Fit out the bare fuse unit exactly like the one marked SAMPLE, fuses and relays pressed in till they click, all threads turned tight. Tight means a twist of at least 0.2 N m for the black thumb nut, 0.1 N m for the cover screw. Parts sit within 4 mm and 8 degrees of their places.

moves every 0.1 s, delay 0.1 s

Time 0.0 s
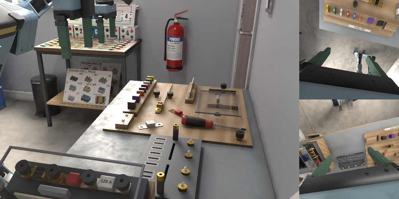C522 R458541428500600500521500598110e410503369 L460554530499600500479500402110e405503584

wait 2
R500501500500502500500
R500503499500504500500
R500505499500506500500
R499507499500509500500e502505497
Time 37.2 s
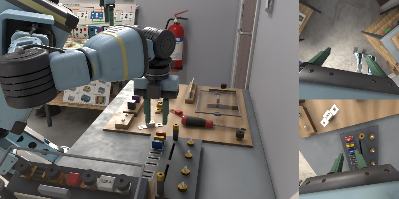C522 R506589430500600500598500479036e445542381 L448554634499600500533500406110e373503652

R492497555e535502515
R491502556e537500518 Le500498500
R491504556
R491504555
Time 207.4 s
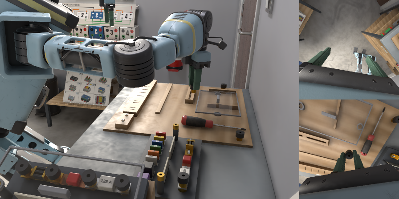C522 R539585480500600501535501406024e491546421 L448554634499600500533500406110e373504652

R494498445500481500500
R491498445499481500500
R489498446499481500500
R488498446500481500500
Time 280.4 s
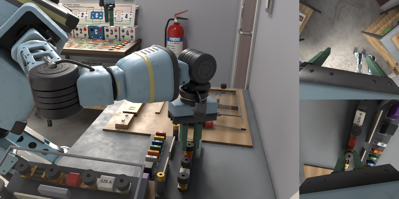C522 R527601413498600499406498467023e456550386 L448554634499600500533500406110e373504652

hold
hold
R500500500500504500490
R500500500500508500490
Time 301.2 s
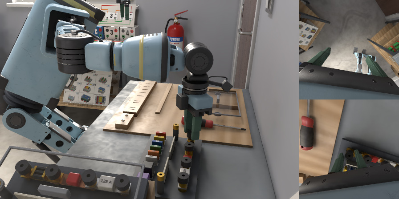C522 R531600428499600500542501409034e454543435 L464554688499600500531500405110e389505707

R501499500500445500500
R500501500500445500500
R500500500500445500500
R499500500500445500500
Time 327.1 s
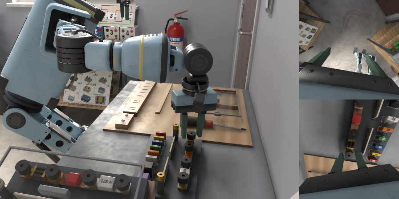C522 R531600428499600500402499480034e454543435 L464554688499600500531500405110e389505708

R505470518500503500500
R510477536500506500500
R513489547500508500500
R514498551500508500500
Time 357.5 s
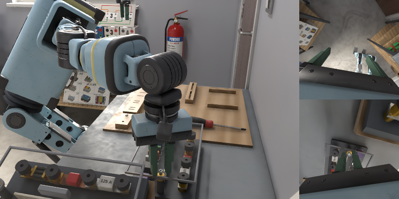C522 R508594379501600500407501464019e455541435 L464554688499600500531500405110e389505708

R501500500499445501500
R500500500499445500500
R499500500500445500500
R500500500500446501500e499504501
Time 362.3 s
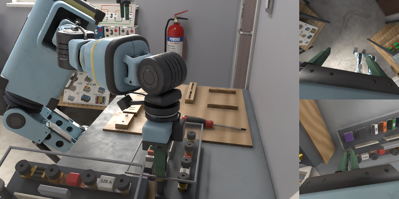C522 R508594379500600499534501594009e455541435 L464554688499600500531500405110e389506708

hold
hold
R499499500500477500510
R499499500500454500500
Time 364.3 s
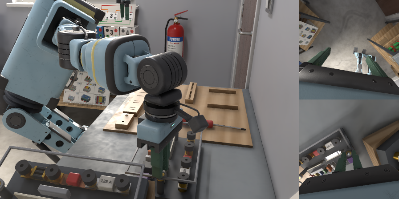C522 R508594378500600500463500407019e456541435 L464554688499600500531500405110e389505708

R500500500500445500500
R500500500500445500500
R500500500500445500500
R500500500500445501500e499502500
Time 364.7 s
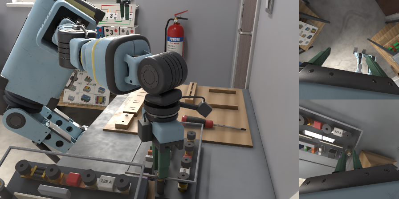C522 R508594379500600499543500410019e455540435 L464554688499600500531500405110e389506708

R500500500499445501500
R501500500500445500500
R499500500500446501500
R500500500500445501500
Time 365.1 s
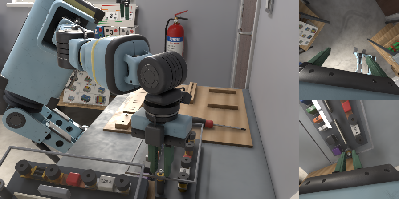C522 R508594378500600499595500470019e455541435 L464554688499600500531500405110e389505708

R500500500500445500500
R500500500500449500500
R500500500500468501500
R500500500500488501500
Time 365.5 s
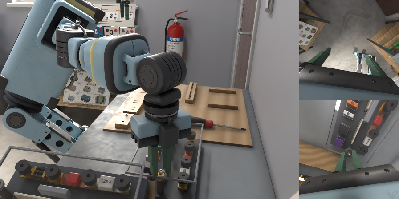C522 R508594378501600499588500547019e454540435 L464554688499600500531500405110e389505708

R500501500500498500500
R500500500
hold
R500500500500504500481
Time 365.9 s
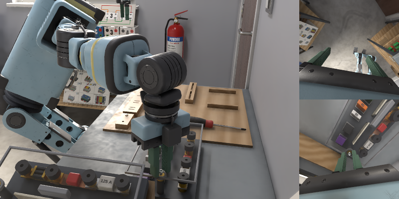C522 R508594378500600499583500556019e455540435 L464554688499600500531500405110e389505708

R500500500500523500500e499504500
R500500500500544499500
R500500500500553499500
R500500500500555499500
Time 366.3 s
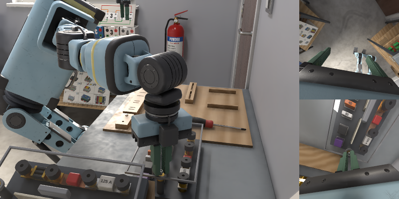C522 R508594379500600499597500526009e454541435 L464554688499600500531500405110e389506708

R500500500501555499500
R500500500501555499500
R500500500500555499500
R500500500500555499500
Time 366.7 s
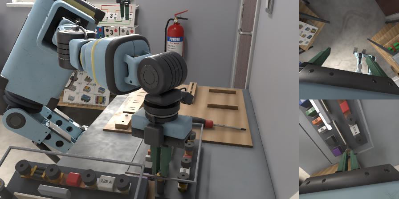C522 R508594379500600499585500447009e455541435 L464554688499600500531500405110e389506708

R500500500500555499500
R500500500500555499500
R500499499500555499500
R500499499500555499500e500503499
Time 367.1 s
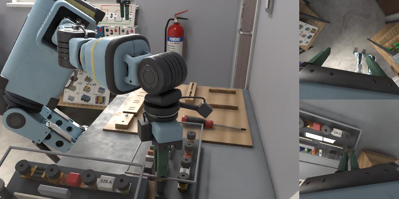C522 R508594379500600499519499402009e455540435 L464554688499600500531500405110e389506708

R500499499500555499500
R500499499500555499500
R500499499500555499500
R500499499500555499500
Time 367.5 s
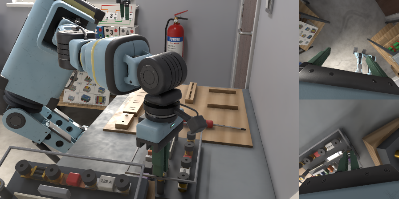C522 R508594379500600500441500419009e455541435 L464554688499600500531500405110e389506708

R500499499500555499500
R500499499500555499500
R500499499500555499500
R500499499500555499500
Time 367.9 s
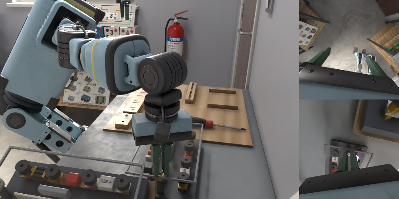C522 R508594379500600500401500489009e455541435 L464554688499600500531500405110e389506708

R500499499500555499500
R500499499500555499500e499502499
R499499499499555499500
R499499499499555499500
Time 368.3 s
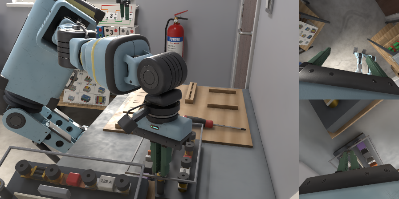C522 R508594379500600500424500565009e455541435 L464554688499600500531500405110e389505708

R499499499500555500500
R499499499500555500500
R499499499500555499500
R499499499500551499500
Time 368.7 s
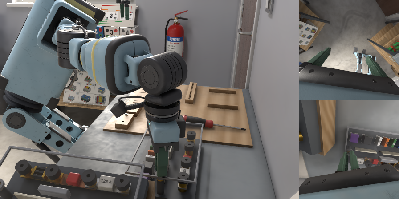C522 R508594379500600499496501600009e455540435 L464554688499600500531500405110e389505708

R499499499500532500500
R499499499500512500500
hold
hold
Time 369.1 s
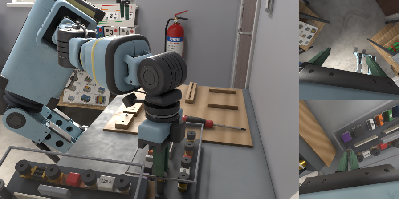C522 R508594379500600499544500590009e455540435 L464554688499600500531500405110e389505708

R499499500500476500510
R499499500499453500500e498502498
R500499500499445501500
R501500500499445501500
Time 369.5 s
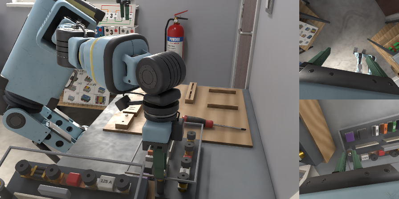C522 R508594378501600499512501599019e454540435 L464554688499600500531500405110e389506708

R500500500500445501500
R500500500500445501500
R500500500500445500500
R501501500500445500500
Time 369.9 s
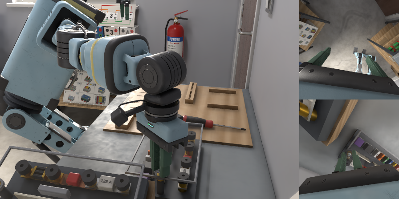C522 R508594378500600499435501576019e455541435 L464554688499600500531500405110e389506708

R500500500500445500500
R500500501499445501500
R500500500499445501500
R500500500500445500500
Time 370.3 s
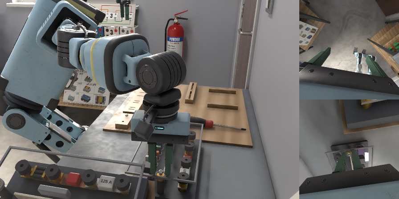C522 R508594379501600500400501504019e455540435 L464554688499600500531500405110e389506708

R500500500500445500500
R500500500500445501500
R500500500500445501500e501504500
R500500500500446500500
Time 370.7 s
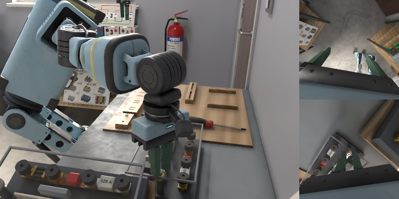C522 R508594379500600500429500430019e455540435 L464554688499600500531500405110e389506708

R500500500500443500500
R500501500499443501500
R500500500499445500500
R500500500500445500500
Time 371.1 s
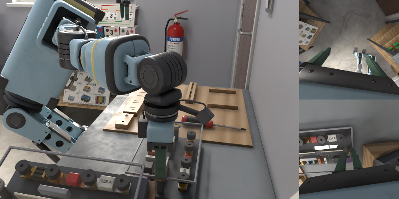C522 R508594379500600500503500400019e455541435 L464554688499600500531500405110e389505708

R499500499500445501500
R500500500500445501500
R500500500500445500500
R500500500500445500500e499503499
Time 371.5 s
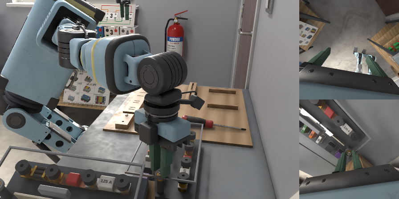C522 R508594379500600500576500434019e455540435 L464554688499600500531500405110e389505708

R500500500500445501500
R501500500500445501500
R500500500499446501500
R500500500500449500500
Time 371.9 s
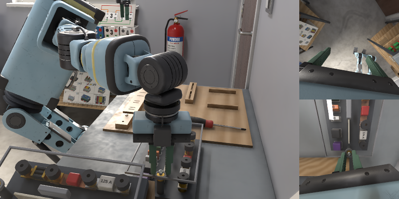C522 R508594379500600499599500511019e456541435 L464554688499600500531500405110e389506708

R499500500500468500500
R500500500500488500500
hold
hold
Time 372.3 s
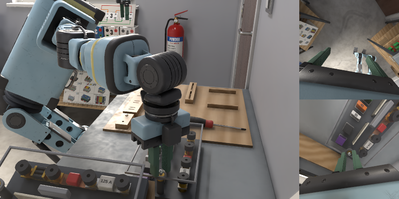C522 R508594379500600499582500557019e455541435 L464554688499600500531500405110e389506708

R500500500500524500481
R500500500500546499500
R500501500500554499500
R500500500500555499500
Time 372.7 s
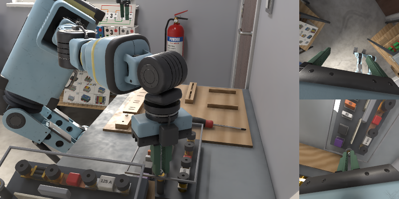C522 R508594379500600499596500527009e455540435 L464554688499600500531500405110e389506708

R500500500500555499500
R500500500500552499500e499503499
R500500500500540499500
R500500500500527499500
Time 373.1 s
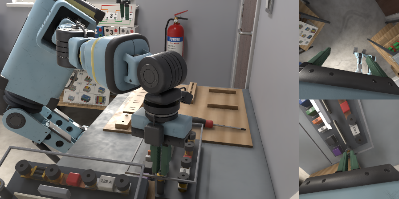C522 R508594379500600499586499449009e454541435 L464554688499600500531500405110e389506708

R500500499500520500500
R500500499500518500500
R500500499500518500500
R500500499500520499500
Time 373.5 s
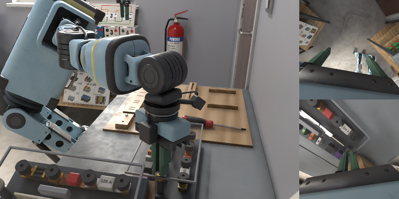C522 R508594379500600499563499422009e455541435 L464554688499600500531500405110e389506708

R500500499500533499500
R500500499500547499500
R500500499499553500500
R500500499499554500500
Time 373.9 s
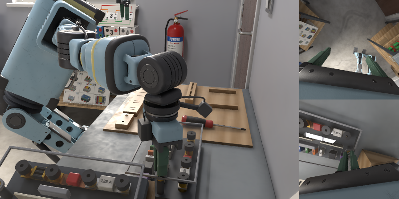C522 R508594379500600499519499402009e455541435 L464554688499600500531500405110e389506708

R500500499499555499500
R500500499499555499500
R500500499500555499500
R500500499500555499500e500503499
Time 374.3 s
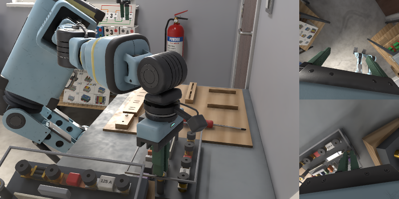C522 R508594379500600499441499419009e455540435 L464554688499600500531500405110e389506708

R500500499500555499500
R500500499500555499500
R500500499500555500500
R500500499500555500500
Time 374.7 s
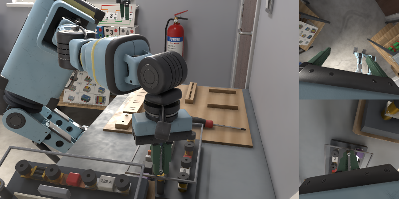C522 R508594379500600499401500488009e455541435 L464554688499600500531500405110e389506708

R500500499499555499500
R499501499499555499500
R499500499500555499500
R499500499500555499500
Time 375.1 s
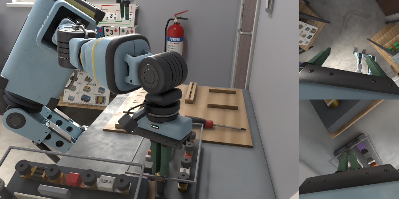C522 R508594379500600499424501565009e455540435 L464554688499600500531500405110e389506708

R500500499500555500500
R499500499500555500500e500504500
R499500499500555499500
R499501499500551499500
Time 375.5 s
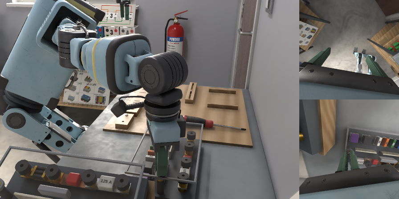C522 R508594379500600499495501600009e455541435 L464554688499600500531500405110e389506708

R500500500500486501500
R500500500
hold
hold
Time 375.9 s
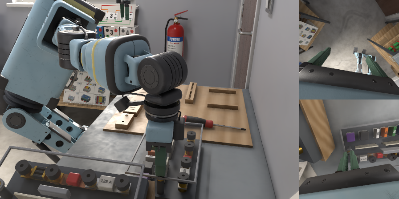C522 R508594379500600500507500600009e455541435 L464554688499600500531500405110e389506708

hold
R500500500500478500510
R500500500500455500500
R500500500500447500500
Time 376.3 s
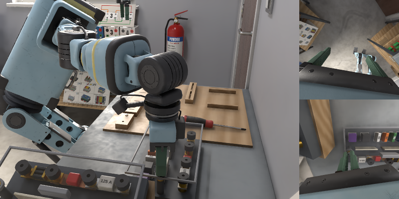C522 R508594379500600500491500600012e455541435 L464554688499600500531500405110e389505708

R500500500500450500500
R500500500500469500500
R500500500500489500500
hold
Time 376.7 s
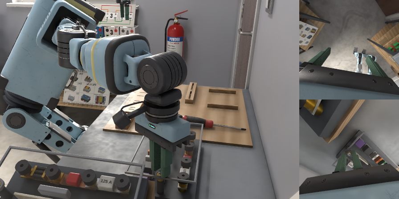C522 R508594379500600500432500573019e455540435 L464554688499600500531500405110e389505708

hold
R500500500500500500481
hold
hold
hold
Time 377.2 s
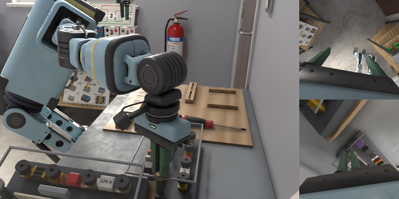C522 R508594379500600500430500572010e455540435 L464554688499600500531500405110e389505708

hold
hold
R500500500500509500500
R500500500500517500500
R500500500500520500500
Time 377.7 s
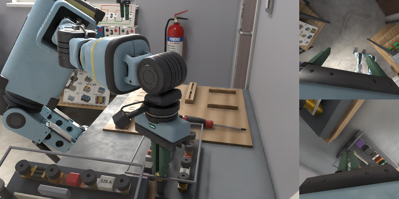C522 R508594379500600500437500578009e455540435 L464554688499600500531500405110e389505708

R500500500500519500500
R500500500500512500500
hold
hold
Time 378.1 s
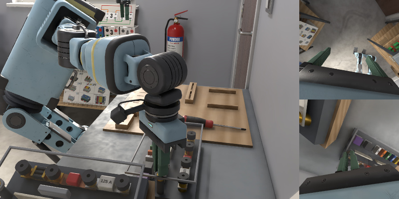C522 R508594379500600500454500589009e455540435 L464554688499600500531500405110e389505708

R500500500500501500510
hold
hold
hold
